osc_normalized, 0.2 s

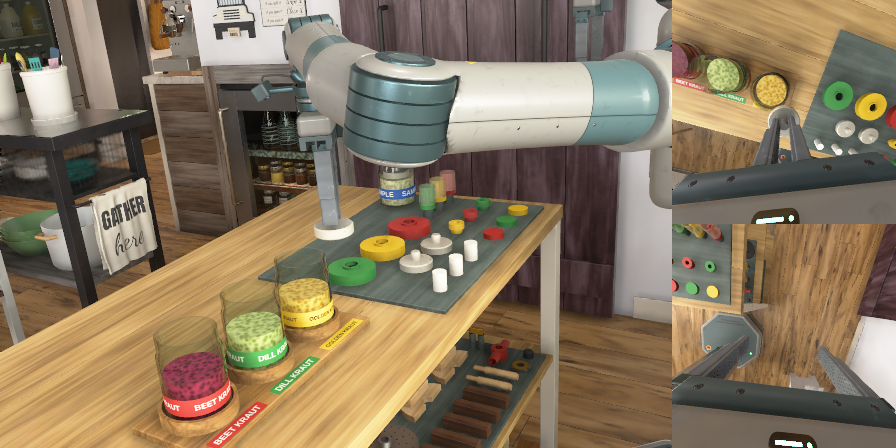R 348 -465 278, 0 0 -100, 0 -100 0, 128. L 530 383 191, 0 -1 -100, 43 -90 1, 16. Base. Camera -35 1207 532, 53 -78 -34, -84 -53 -10

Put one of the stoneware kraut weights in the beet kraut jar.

[0.000, 0.000, 0.000, 0.000, 0.000, 0.000, -1.00, 0.047, 0.328, 0.031, 0.000, 0.000, 0.000, 0.87, 0.000, 0.000, 0.000]
